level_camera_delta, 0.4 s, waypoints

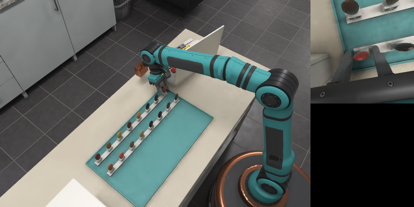R 49 1045 832, 27 94 -21, -62 0 -78, 38. Base. Camera 1096, 0 81 58, 100 0 0

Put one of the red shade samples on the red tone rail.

R500512500500500500500 B500500500
